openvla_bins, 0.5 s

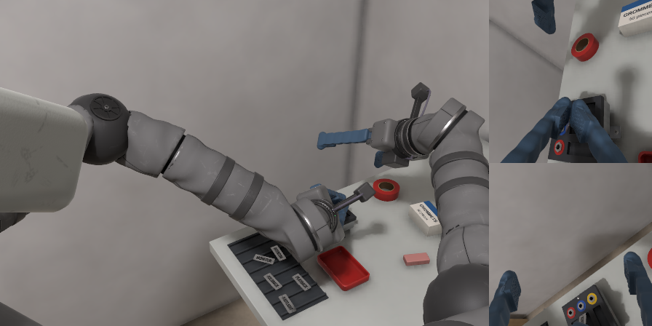R 213 -26 1000, -41 10 91, 89 26 37, 124. L 185 80 997, 39 -9 92, 36 93 -7, 0. Camera 718, -5 -82 -58

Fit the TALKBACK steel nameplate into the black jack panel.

128 128 128 128 128 128 254 128 129 129 129 127 128 0
